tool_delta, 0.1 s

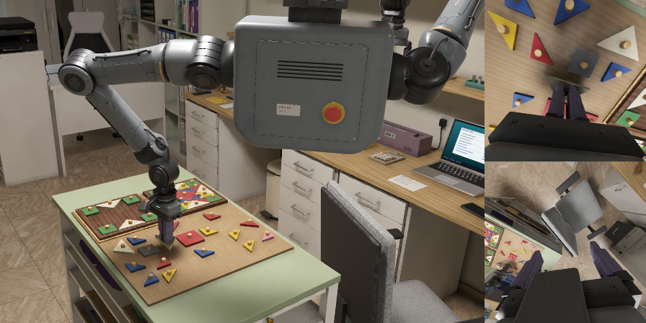R 460 336 1579, 0 100 0, 99 0 -17, 94. L -212 808 1333, -1 100 0, -71 -1 70, 11. Base. Camera 866, 1 39 92, 100 -2 0

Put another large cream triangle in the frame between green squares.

R500500500 L509534489500500500489 B500500500
